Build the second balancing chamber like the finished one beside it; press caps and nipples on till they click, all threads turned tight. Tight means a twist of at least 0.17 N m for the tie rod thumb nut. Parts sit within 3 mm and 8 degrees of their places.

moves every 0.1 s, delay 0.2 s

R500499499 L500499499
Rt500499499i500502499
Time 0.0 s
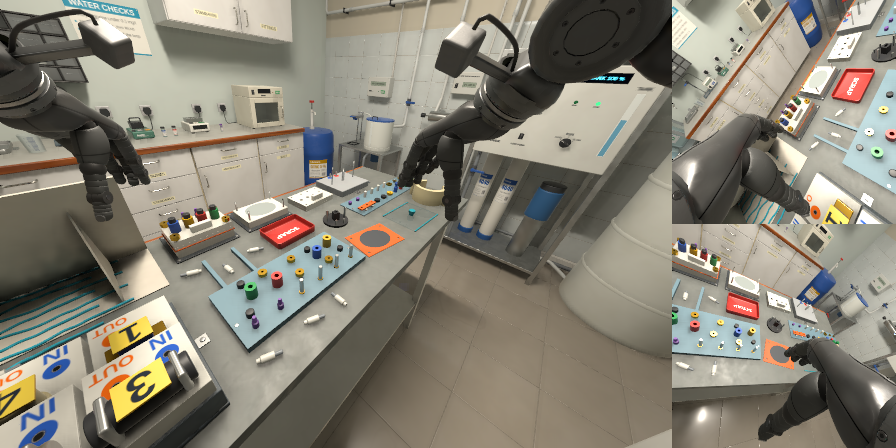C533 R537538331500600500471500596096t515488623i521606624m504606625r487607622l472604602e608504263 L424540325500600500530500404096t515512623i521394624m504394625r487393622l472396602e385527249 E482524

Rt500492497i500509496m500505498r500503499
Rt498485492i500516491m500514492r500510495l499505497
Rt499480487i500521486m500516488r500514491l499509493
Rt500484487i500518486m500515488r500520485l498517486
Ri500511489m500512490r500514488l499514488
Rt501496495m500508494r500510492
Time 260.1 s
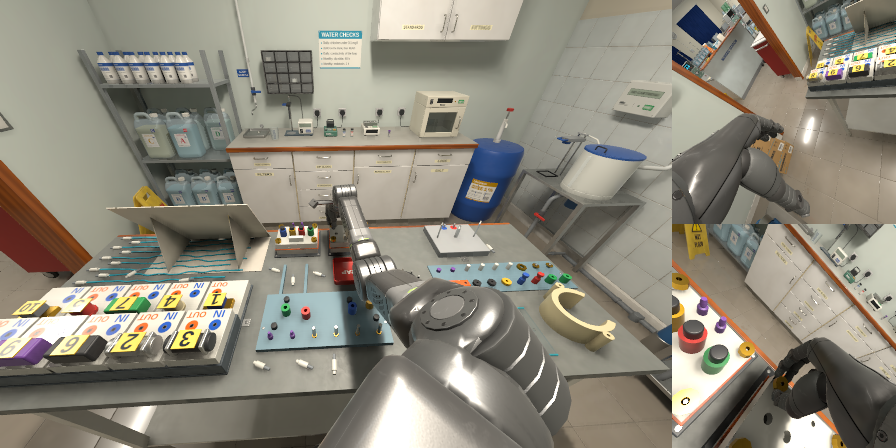C538 R496643434500600500483500599015t515532624i524561625m506563624r490540562l479539556e521609336 L361540177500600500574500433096t515512623i521394624m504394625r487393622l472396602e416546121 E452538

R501500501500545499500i499494498r500501497l500501498
R501500501500537499500
R501500501500530499500t503509498i499497499m500497499
R501499500500507499500t501503500i500499500m500499500r500500501
R502499500500483500500t500499500i500501500m500501500r500499501l500499501
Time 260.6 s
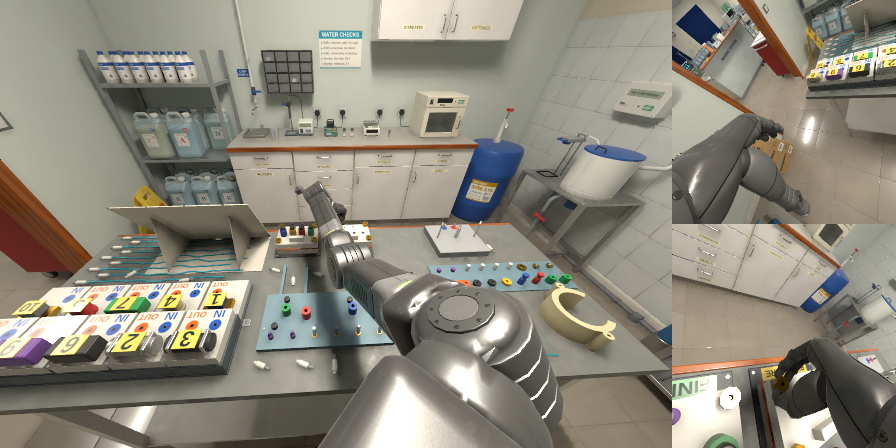C538 R497643434499600500565500576015t514532624i524560625m506563624r491541558l479540553e507598340 L361540177500600500574500433096t515512623i521394624m504394625r487393622l472396602e416546121 E452538

R502500500500470500500t500499500i500501500m500501500
R501500500499461500500t499499500i500502500m500502500
R501500500499452500500t499499500m500502500
R501500500500445500500
R501500501501443500500
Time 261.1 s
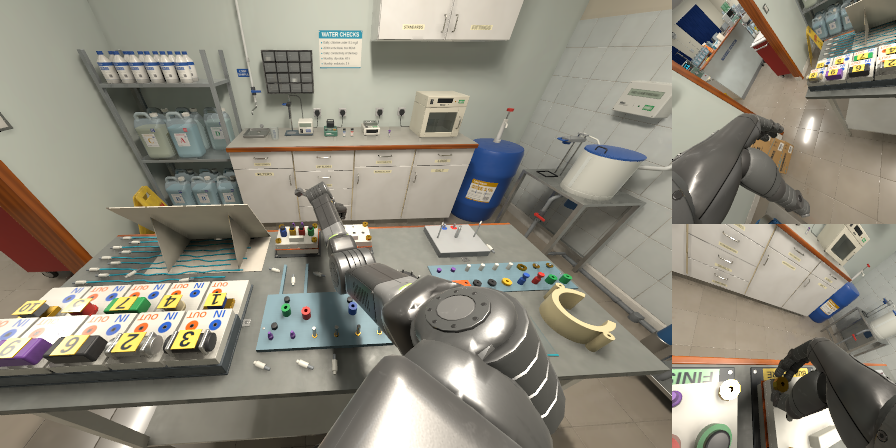C538 R497643434500600500543500590019t515529624i524563625m506564624r491540559l479539553e511604337 L361540177500600500574500433096t515512623i521394624m504394625r487393622l472396602e416546121 E452538

R501500501500443501500t500503500i500498500m500497501r499500508l500500506
R501500501500443501500
R501499501500464501500t500501500i500498500m500497501
R501500501500507501500t500504499m500501500r500501501
R500500500499540501500t500510498i499497499m500499499r500501498l501500499
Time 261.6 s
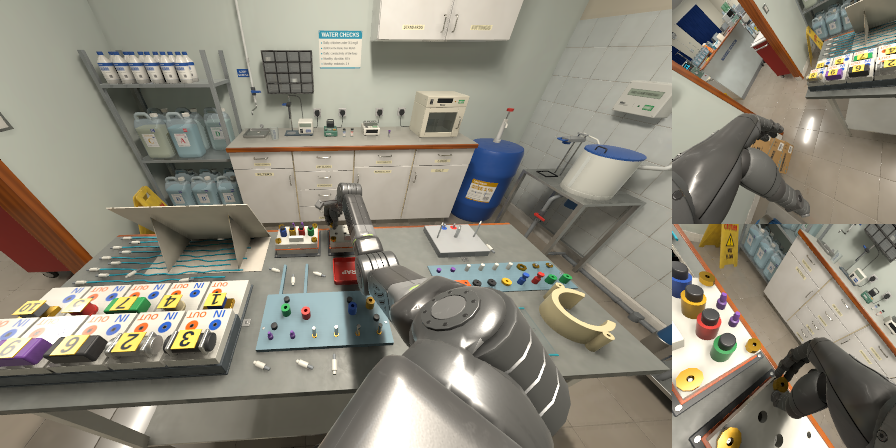C538 R496643434501600500446501584018t515530625i524562625m506563625r490540565l478539558e525605340 L361540177500600500574500433096t515512623i521394624m504394625r487393622l472396602e416546121 E452538

R499500499500554500500t501512496i499496498m500498498r500500497l501501497e475517483
R499500500500559500500t502512496i499494498m500496498r500500497
R500500501500559500500t503512496i499493498r500500497l501500497
R500499502500555499500i499492498m500496499r500500497l501500498
R500499501501546499500t504512497r500500497l500500498
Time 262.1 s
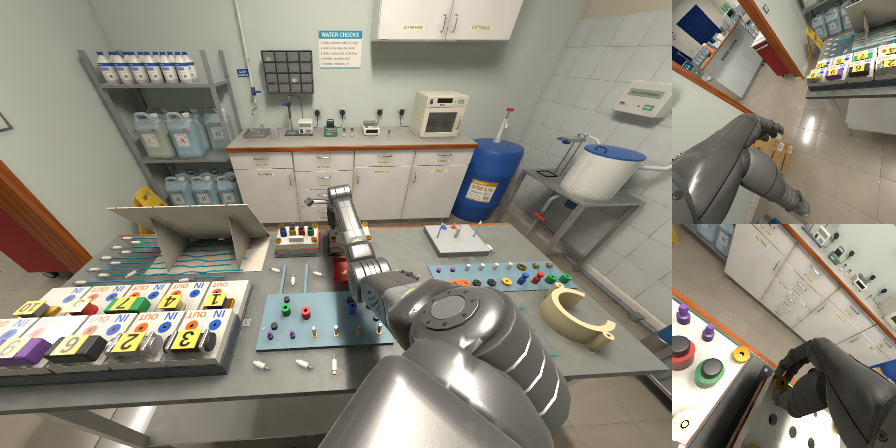C538 R497643434500600499501501600015t514532624i524562625m506563624r490540563l479540557e518609336 L361540177500600500574500433096t515512623i521394624m504394625r487393622l472396602e416546121 E452538

R500499501501539499500r500500497l500500498
R500499501500533499500t504511497i498495498
R500499501499512499500t501504499i499498499m500499499r500501500
R501499501500486500500t500499500i500501500m500501500r500500502l500500501
R501499501500471500500t500499500m500501500
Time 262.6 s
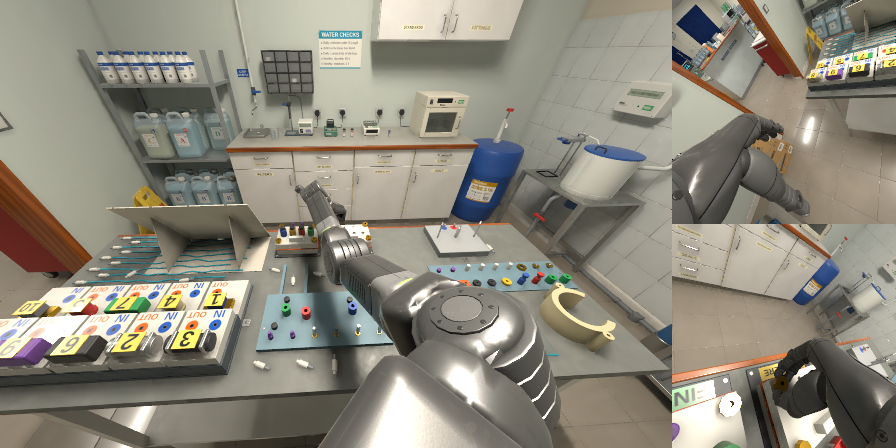C538 R497643434500600500572500570015t514532624i524561625m506562624r490540559l479540554e505595341 L361540177500600500574500433096t515512623i521394624m504394625r487393622l472396602e416546121 E452538

R501499500500464500500t500499500i501502500m500502500
R501500500499454500500t500499500i500502500m500502500
R501500500500446500500i500502500
R501499501500442500500
R502499501500443500500t501503500i500497500m500497501r500500505l501499505
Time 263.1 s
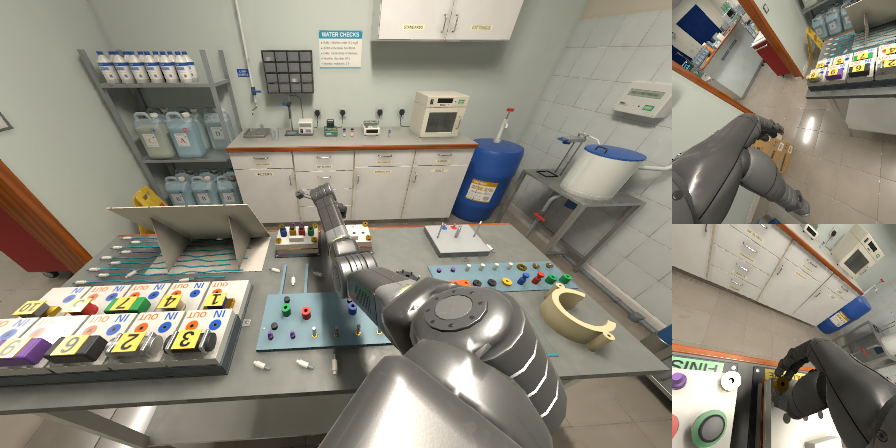C538 R496643434500600499530501595019t514530624i524563625m506565624r490540561l478540555e512607336 L361540177500600500574500433096t515512623i521394624m504394625r487393622l472396602e416546121 E452538

R502500501500444501500
R501500501500458501500t501500500m500496500
R501499501500498501500t500505499i499500500m500500499r500500501
R500500500499535501500t500511497i499497499m500499498r500500497l500501498
R499501499500553501500t501516495i498495498m500497498l501500497
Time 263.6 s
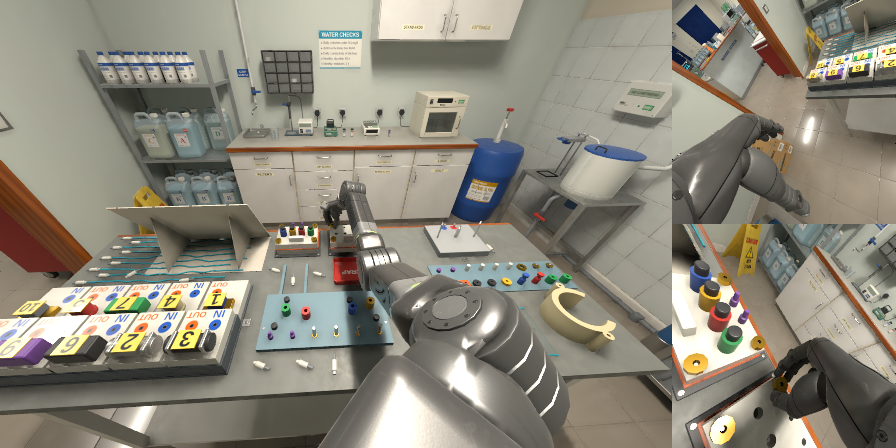C538 R497643434501600501439500579018t515529625i524562625m506562625r490540566l479539559e525604341 L361540177500600500574500433096t515512623i521394624m504394625r487393622l472396602e416546121 E452538

R499500500500557500500t503514496r500500497l501500497
R499499501500559500500t504514496i499493498m500495499r500500497l501500497
R499499502500558500500t504512497r500500497
R499499502501549499500r500500497l500500498
R499499501500539499500t504513496r500500497l500500498
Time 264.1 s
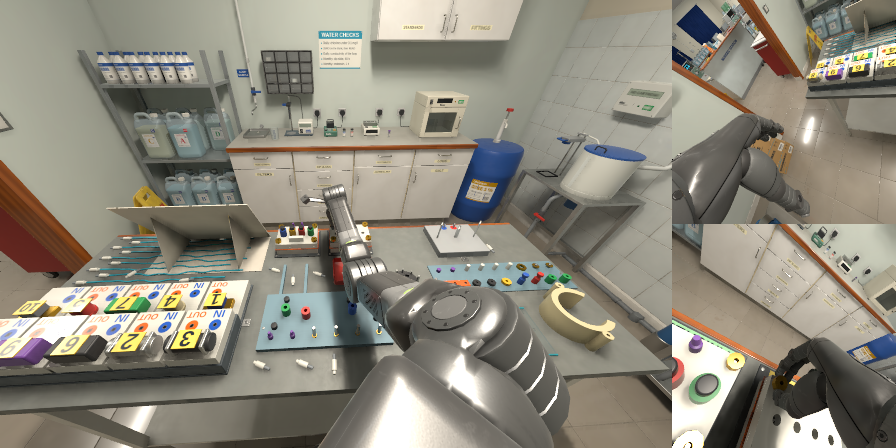C538 R497643434499600499517501599015t513532624i523562625m506562624r490540562l479539556e515608336 L361540177500600500574500433096t515512623i521394624m504394625r487393622l472396602e416546121 E452538

R499499501500535499500i499495498
R500499501500517499500t503506498i499497499m500498499r500500499
R500499501500491500500t501500500i500501500m500499500r500500502l500500501
R500499501500474500500t501499500m500500499r500500502
R500499501500466500500t501498500i500502500m500502500
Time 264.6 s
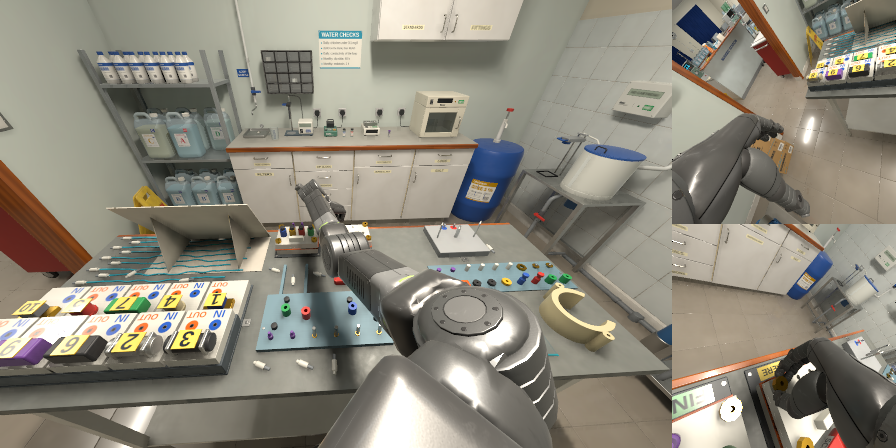C538 R497643434500600500573500569015t512531624i524561625m507562625r491540559l479539553e505594342 L361540177500600500574500433096t515512623i521394624m504394625r487393622l472396602e416546121 E452538

R500500500500456500500t501498500i500502500m500503500
R501500500500447500500t500498500i500502500
R501500500500443500500
R502499501500443500500t502503500i500498500m500498500r499501506l500500505
R502500501500444500500i500499500m499500500r499501505
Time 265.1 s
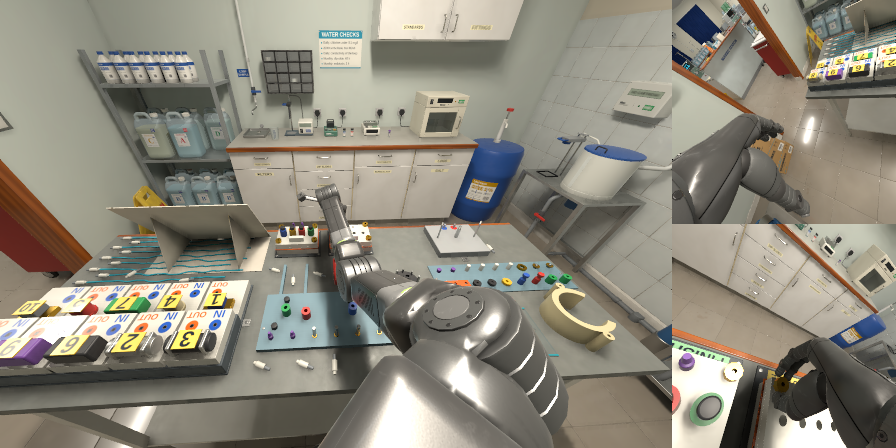C538 R496643434500600500513500599021t513528624i524564625m507565625r491540560l479539554e515608335 L361540177500600500574500433096t515512623i521394624m504394625r487393622l472396602e416546121 E452538

R502500501500452501500t502502500m500499500r500501504
R501499500500489501500
R501500500499529501500t500507498i499497499m500497499r500500499l501500499
R499501499499551500500t500513497i499495499m500495499r500500497l501500497
R499500500500558500500t501514496i499494498m499495498
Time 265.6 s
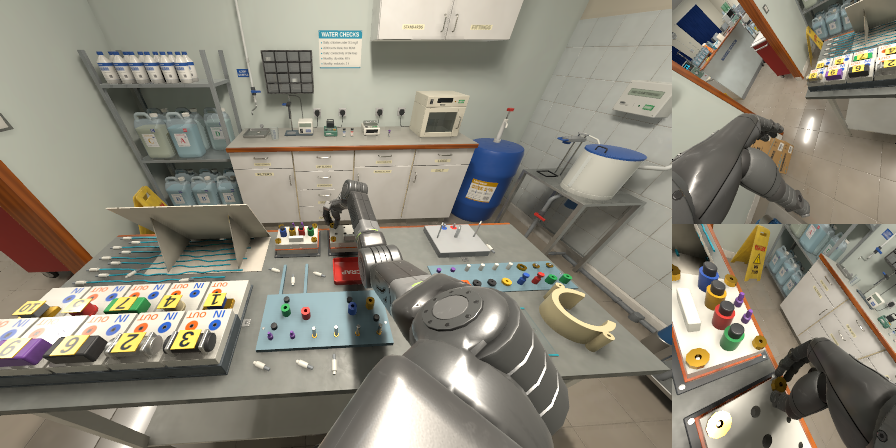C538 R497643434500600501441500581020t516529624i524563625m506564625r490541566l478539559e526604340 L361540177500600500574500433096t515512623i521394624m504394625r487393622l472396602e416546121 E452538

R499500500500559500500t503513497m500496499r500500497l501500497
R499500501500558500500i499493498m500495498r500500497l501500498
R500499501500550499500t507512497l500500498
R500499501500541499500i499494499r500500497l500500498
R500499501500536499500t509512497i499495499l500500498
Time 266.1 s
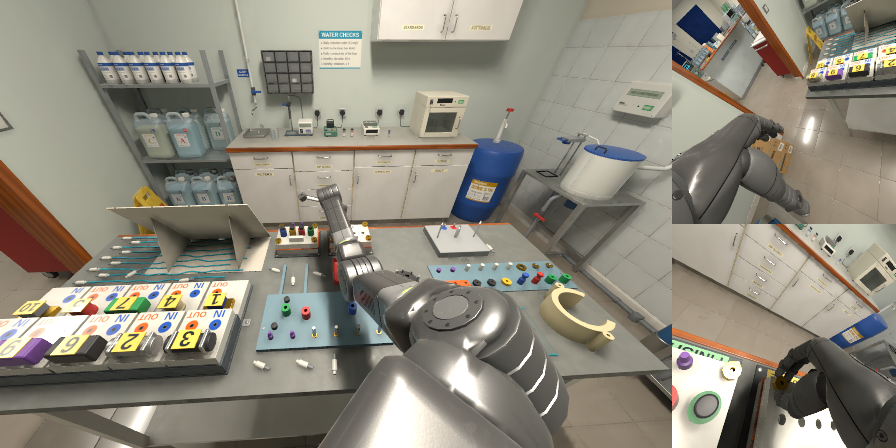C538 R497643434499600500533501594014t511532624i524561624m506562624r490540562l479539555e513607336 L361540177500600500574500433096t515512623i521394624m504394625r487393622l472396602e416546121 E452538

R500499501500529499500m499494498r500501497l500501498
R500499501500515499500t511513497l500501498
hold
Rt513513496r499501499l500501499
hold
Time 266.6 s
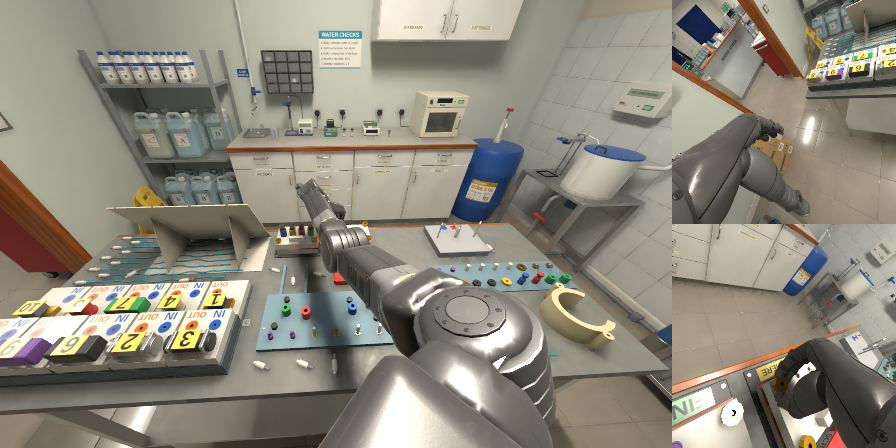C538 R497643434500600500577500564014t509532624i524560625m506562625r491541558l479540552e504591343 L361540177500600500574500433096t515512623i521394624m504394625r487393622l472396602e416546121 E452538

R501499501500500500500t511510497i499496499m500495498
R500499501500489500500t504504499i500498499m500498499r501500500
R501500501500477500500t494500500i500501500m500501500l500499500
R501500500500469500500t494499500m500501500
R501500500500463500500t495499500i500502500m500502500
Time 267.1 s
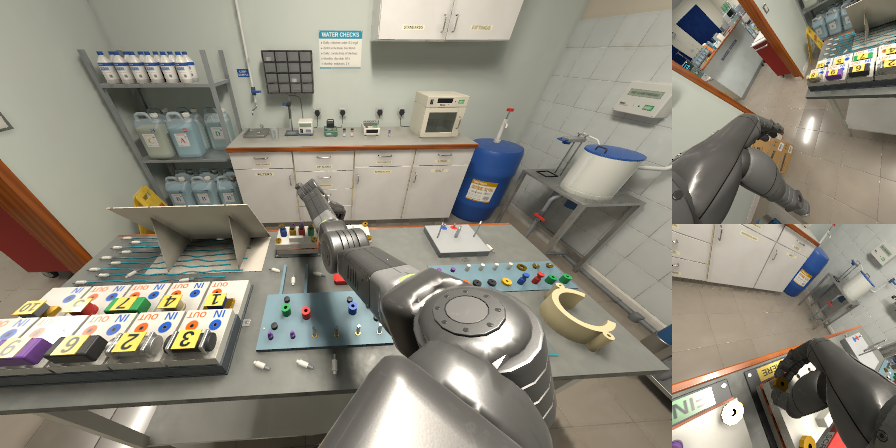C538 R497643434500600500573500568015t516532624i524560625m506563625r490542557l478541551e505593342 L361540177500600500574500433096t515512623i521394624m504394625r487393622l472396602e416546121 E452538

R502500500500454500500t497499499i500503500m500502500
R502500500500446500500t499498500m500502500
R502499500500442500500t499498500
R501499501500442500500t505503501i500497501m500496501r499498509l501499508
R501499501500444500500m500496500
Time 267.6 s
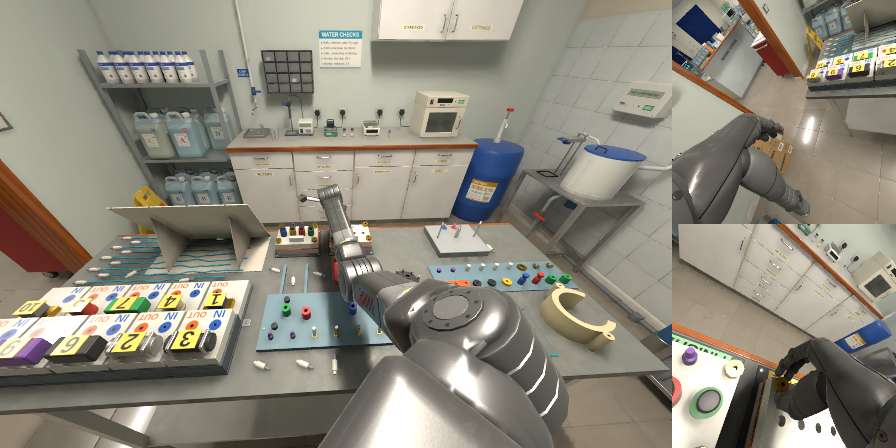C538 R496643434500600500508500600021t510529624i524564625m506565625r491542557l478540551e516609335 L361540177500600500574500433096t515512623i521394624m504394625r487393622l472396602e416546121 E452538

R501500501500461501500t505502500i500499500m500498500
R501500501500501501500t502503500i500499500m500498500r500500502
R500500500499538500500i500499499e485518485
R499500499500554500500t500504499i499497499m500499500 Le502499499
R499500500500558500500t502509497i499495498m500498498r500501499l500500499
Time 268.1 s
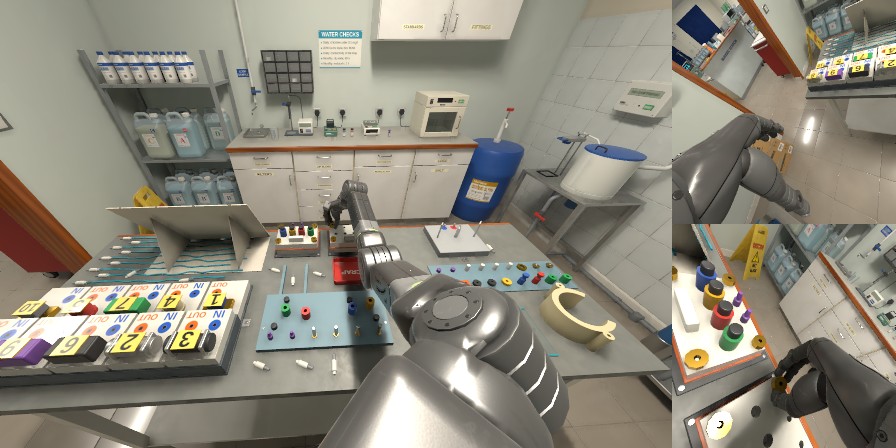C538 R497643434500600500444500583018t515529625i524563626m506563625r490540566l479539559e525605340 L361540177500600500574500433096t515512623i521394624m504394625r487393622l472396602e416546121 E452538

R499500500500559500500t503510497i499495499m500497498r500500497l500500497
R499500501500556500500m500496498l501500497
R500499501501547499500t504512497i499494499m500493498r500500497
R501499501500538499500t505513496i499495498m500492497r500500497l501501498
R502499501500534499500t507512497l500500498
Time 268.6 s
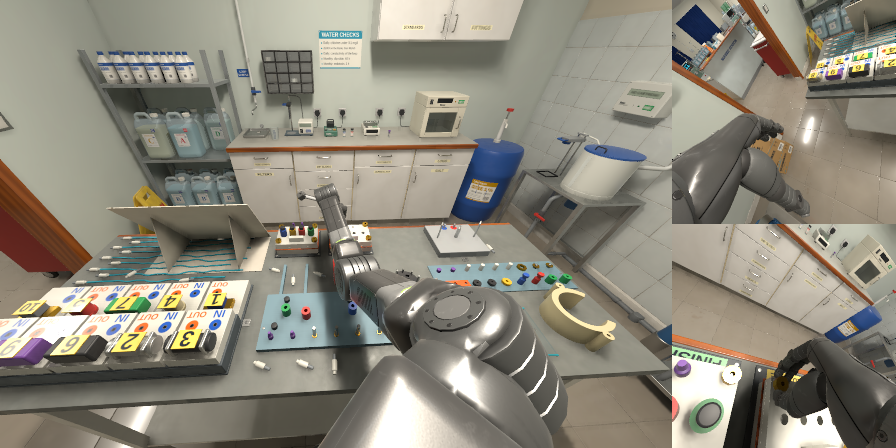C538 R497643434499600500538501592015t512532624i524560625m506563625r490540563l479539557e511606336 L361540177500600500574500433096t515512623i521394624m504394625r487393622l472396602e417545121 E452538

R502499500500515499500t505505499i499498499m500496498r500500499l500500499
R501499500500489500500t502500500i500501500m500501500r500500502l500499501
R501499500500472500500t502499500i500501500m500502500r500500502l500500502
R501499500500464500500t502499500i500502500m500503500
R501500500500455500500t501498500i500502500m500503500
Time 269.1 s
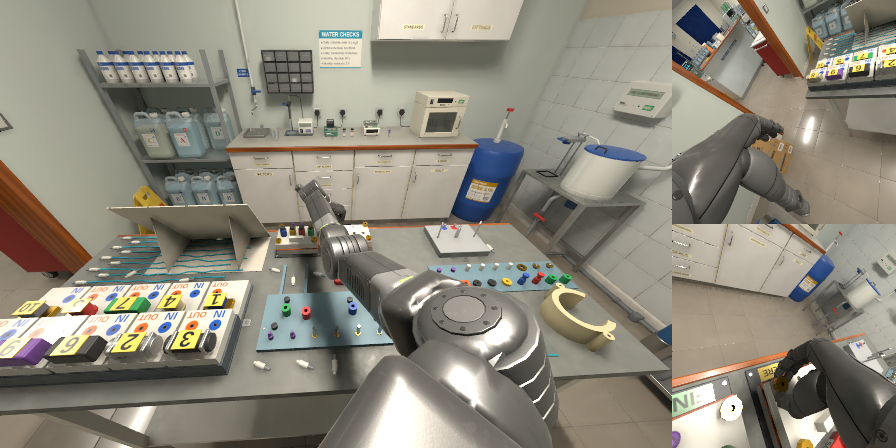C538 R497643434500600500568500574015t509531624i524560625m507563625r490540561l479539555e506597340 L361540177500600500574500433096t515512623i521394624m504394625r487393622l472396602e417545121 E452538

R501500500500447500500t500498500i500502500
R501500500500443500500t500498500
R501499501500442501500t504504500i499498500m500496500r500500503l500500503
R501499501500442501500m500495500
R501499501500456501500t504501500i499500500m499500500
